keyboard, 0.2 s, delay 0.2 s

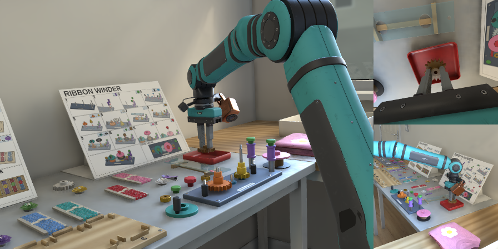R 49 256 1269, 0 100 0, -75 0 66, 20. Camera 311, -1 15 99, 100 6 0

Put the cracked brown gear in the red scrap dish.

> f6 x20
